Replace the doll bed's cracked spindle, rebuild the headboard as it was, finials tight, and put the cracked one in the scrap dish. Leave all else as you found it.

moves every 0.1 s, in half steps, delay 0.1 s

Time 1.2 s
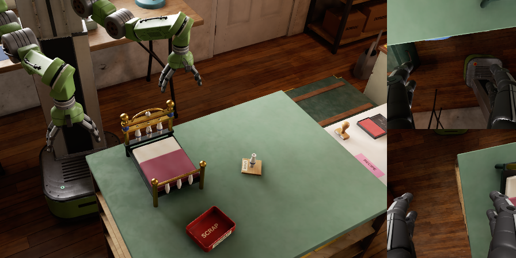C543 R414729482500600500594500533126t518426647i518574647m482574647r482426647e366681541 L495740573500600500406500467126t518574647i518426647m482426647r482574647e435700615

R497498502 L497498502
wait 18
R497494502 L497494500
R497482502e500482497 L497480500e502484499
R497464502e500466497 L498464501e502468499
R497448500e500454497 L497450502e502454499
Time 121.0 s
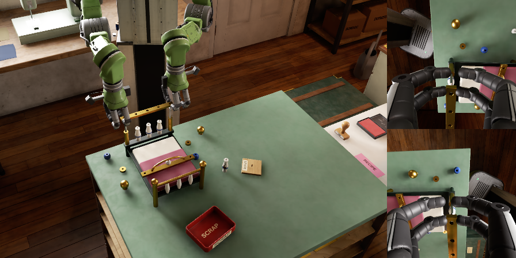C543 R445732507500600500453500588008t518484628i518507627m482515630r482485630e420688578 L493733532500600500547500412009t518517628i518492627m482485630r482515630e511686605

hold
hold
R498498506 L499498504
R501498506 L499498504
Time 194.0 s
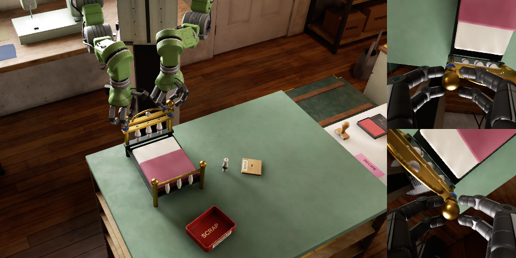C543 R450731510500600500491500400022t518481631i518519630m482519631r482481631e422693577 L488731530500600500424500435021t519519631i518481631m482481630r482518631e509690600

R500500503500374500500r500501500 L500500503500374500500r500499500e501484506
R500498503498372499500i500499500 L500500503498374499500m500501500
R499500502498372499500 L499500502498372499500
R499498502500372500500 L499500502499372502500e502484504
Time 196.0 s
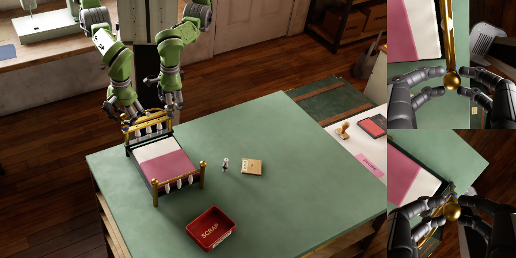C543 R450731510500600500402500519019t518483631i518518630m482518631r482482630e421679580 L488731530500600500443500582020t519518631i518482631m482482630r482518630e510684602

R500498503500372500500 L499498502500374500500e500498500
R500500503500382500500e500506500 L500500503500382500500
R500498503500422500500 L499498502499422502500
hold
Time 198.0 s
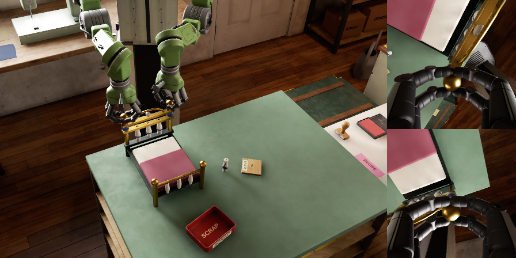C543 R450732510500600500400500496000t518492629i518505629m482508630r482490629e420681580 L488731530500600499425501566001t519508629i518492630m482492629r482508630e510686602

R500496503500626500500t500507496i500488493m500486492r500513493 L498496503500628500500m500513493r500487492
R502496501500628500500m500486492 L498496503500628500500t499493497i500514492
R502496501500628500500t500507496e502510494 L498496503501628498500r500487492e498504496
R500496500500628500500 L499498504501628498500
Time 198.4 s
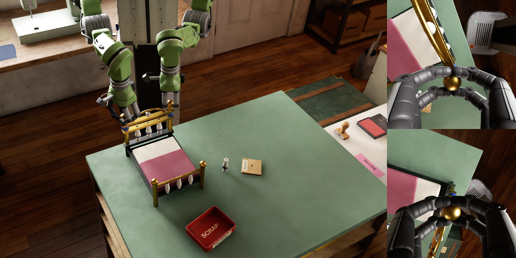C543 R450732510501600500443500582000t519493629i518505629m482507630r482492629e421687580 L488731529500600500516500599000t519507629i518492630m482493630r482507630e509690601

R500496500500628500500 L499498504500628500500t500493496i500515491m500514492r500486491e500496500
R500496500500628500500 L500498503500628500500
R500496500500628500500 L500498503501628498500e500494500
R500496500500628500500 L500498503500628497500
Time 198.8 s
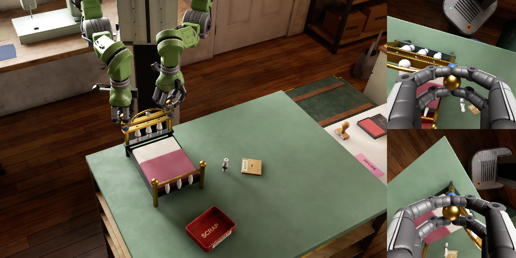C543 R450732510501600500529500596000t519493629i518505629m482507630r482492630e421690579 L487731530500600500588500548000t519507629i518493631m482493630r482507630e509690601

R500496500500628500500e503508492 L502498504500626497500e500498500
R500496500500628500500e502500494 L503498502501628498500e500498500
R500496500501626498500e501496496 L503498502501626498500e500494500
R500496500501626498500e501496496 L503498502500626500500e500500500
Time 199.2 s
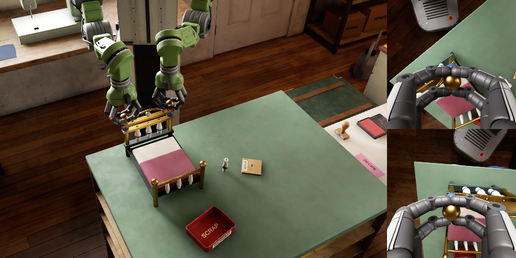C543 R450732510500600500593500537000t519493629i518505629m482507630r482492630e421692578 L487731530500600500592500462000t519507629i518493631m482493630r482507630e509690601

R500496500500628500500 L502498501498628499500e500498500
R500496500500628500500e500498500 L502498501498628499500
R500496500500628500500 L503498500500628497500e500498497
R500498500501628498500e500494500 L503498500500628497500t499492495i500516490m500514491r500485490
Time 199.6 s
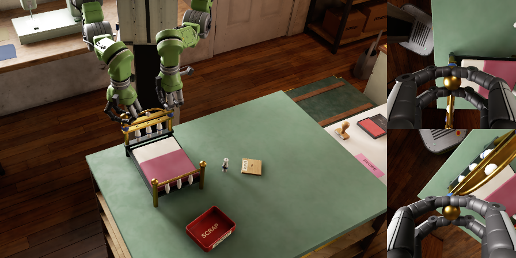C543 R450732510500600500587500451000t519493629i518505629m482507630r482492630e422692578 L488731530500600500528500404000t519507629i518493631m482493630r482507630e509690601

R499498502500628500500 L501498498498628499500e498496499
R499496502500628500500e499496502 L501498498500628500500
R499498502500628500500t500508495i500487492m500486491r500513492e500498500 L500498500500628500500e498500496
R499498502500628500500 L500498500498626499500
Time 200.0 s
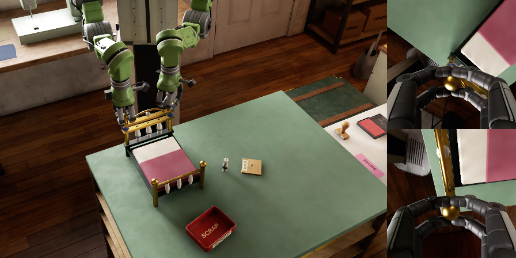C543 R450732510500600500515500401000t519493629i518505629m482506630r482492630e422692578 L488731530500600500442500419000t519507629i518493631m482493630r482506630e509690601

R499498502500620500500 L500498500498618499500
R499496502498578499500 L498498499500578500500
R499496502498532499500e500504500 L498498499500532500500e498516493
R500498503500506500500t500507497i500489494m500488493r500511494
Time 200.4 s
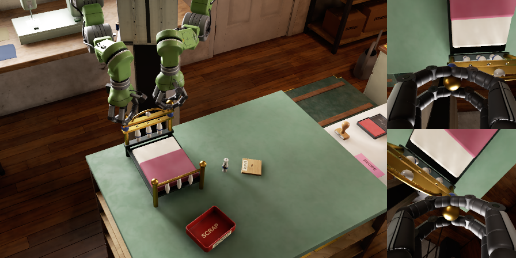C543 R450732510500600500459500409000t519493629i518505629m482506630r482492630e422694577 L488731530500600500407500463000t519507629i518493631m482493630r482506630e509693600

Rt500505497i500491495m500490494r500509495
hold
R499500502t500507496i500489494m500488493r500511494 L499500502500500500500
hold
hold
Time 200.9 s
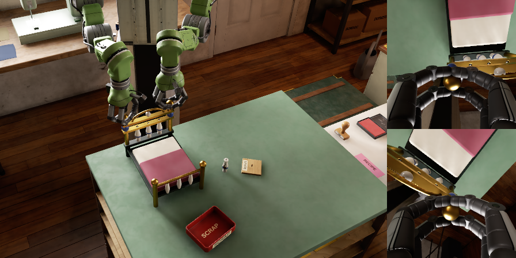C543 R450732510500600500459500409000t519493630i518505630m482506630r482491630e422694577 L488731530501600500407501464000t519507629i518493631m482493630r482507630e509694599

hold
L499500502500500500500
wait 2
Ri500490494
Rt500506496
Rt500504497i500493495m500491494r500509495 Lt500494496i500513491m500512493r500488492
Rt500497499i500502498m500499498r500501498 L499500502499498502500t500501499i500503496m500502497r500498497
R500500503t500490501i500511501m500508500r500494500 L497502500t500509502i500492499m500492500r500508500
Rt500488502i500514502m500511501r500491501 Lt500511502i500489500m500489501r500511500
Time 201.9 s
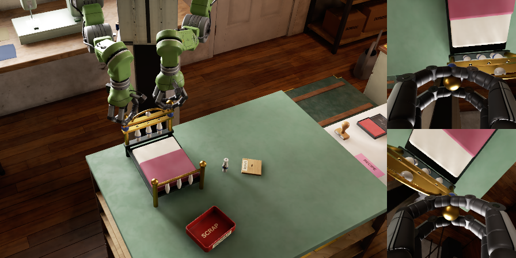C543 R450732510500600500459500409000t519492629i518505629m482507630r482491630e422694577 L488732530501600500407501464000t519507629i518493631m482493630r482507630e509694599

R499498502498468499500t499490501i500514502m500511501r500491501 L497498500500468500500t500511502i500488501m500488502r500512501
R500498500500420500500t499496500m500509501 L500498500500420500500t499505500m500493501
R499500502500386500500t499500500i500502500m500503500r500498500 L502498501500386500500t499501499i500498500m500498500r500502500
R500500503500376500500t500501500i500499500m500499500 L500500503497374500500t500499500m500501500
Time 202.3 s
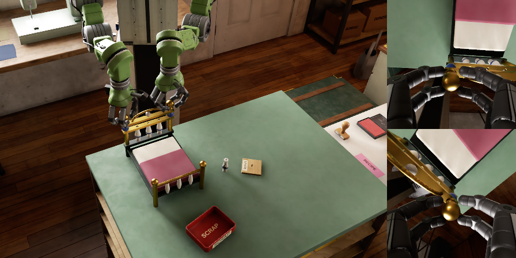C543 R450732510500600500493500400024t518480630i518520631m482519631r482482630e422692578 L488732530500600500426500433022t518519631i518481631m482481631r482519630e509691600

R500498503498372499500t500501500i500498500r500501500 L499498504497372500500r500499500
R500498503498372499500t500501500i500498500 L499498504500374500500t500499500i500501500
R499498502499374502500t500501500 L499498502500374500500
R499498502499374502500 L500500500500374500500
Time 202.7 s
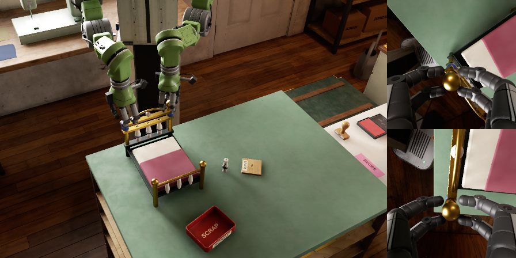C543 R450732510501600500574499433021t518482631i518518631m482517631r482482630e421689579 L488732530500600500506500400020t518518631i518482631m482482631r482518630e510686602

R499500502500374500500e498472506 L500500500499374502500e500494503
R499500502500372500500e498482503 L500500503499372502500e500502500
R499498502500372500500e500496500 L499498502499372502500e500504500
R500498503498372499500e501506498 L500500503500372500500e498500499
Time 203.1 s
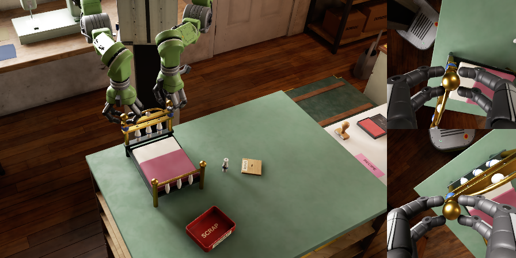C543 R450732510500600500599500516020t518482631i518518631m482517631r482483630e421685579 L488732530500600500582500443019t518518631i518482631m482482631r482518630e510685602

R500498503498374499500e500506500 L500498503500374500500e500500497
R500500503499372502500e500506500 L500498503500372500500e498500499
R499500502499372502500e501506498 L499498502500372500500e500498500
R499498502500372500500e500504500 L499500502499372502500e500498500
